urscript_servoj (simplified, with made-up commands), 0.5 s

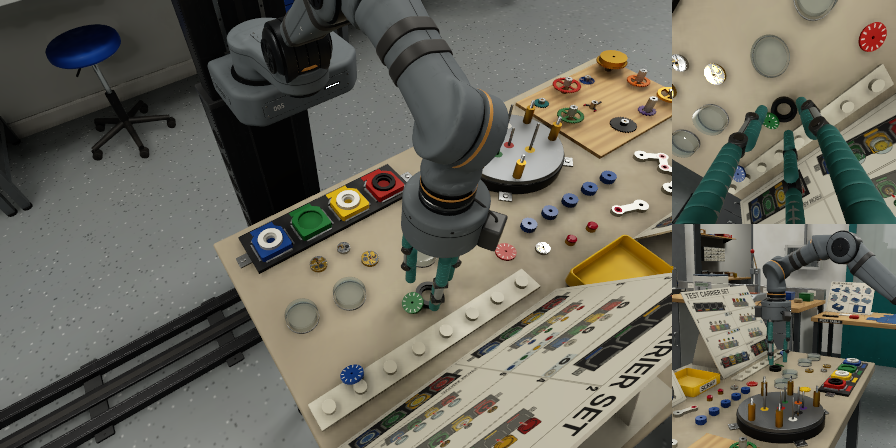R joints -5 9 42 74 -21 76 -26, 657 -16 42, -1 1 -100, 0 100 1, 50. Torso joints 702. Base. Camera 906 -279 616, -58 27 -77, 51 86 -8
servoj([-0.0816, 0.1527, 0.7408, 1.2844, -0.3656, 1.3306, -0.4535])
rq_move(156)
set_torso([0.702])
set_base([0.000, 0.000, 0.0000])

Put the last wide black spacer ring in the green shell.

servoj([-0.0920, 0.1663, 0.7605, 1.3127, -0.3445, 1.2687, -0.4036])
